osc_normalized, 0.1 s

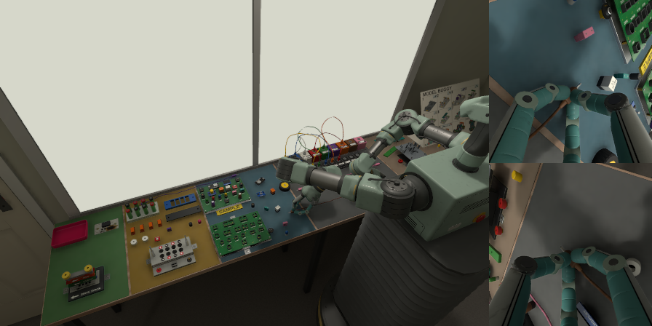R 375 -138 15, -2 -67 -74, 2 74 -67, 4, tips 0 -8 143, 11 3 145, -11 3 145. L 388 331 15, 2 66 -75, 2 75 66, 4, tips 0 8 143, 11 -3 145, -11 -3 145. Base. Camera -344 837 1099, 70 -25 -67, -35 -94 -2

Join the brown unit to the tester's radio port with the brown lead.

[0.000, -0.001, 0.005, 0.000, 0.000, 0.000, 1.00, 0.000, 0.000, 0.000, 0.000, 0.000, 0.000, 0.000, 0.000, 0.000, -0.001, 0.002, 0.003, 0.000, 0.000, 0.000, 1.00, 0.000, 0.000, 0.000, 0.000, 0.000, 0.000, 0.000, 0.000, 0.000, 0.000, 0.000, 0.000]
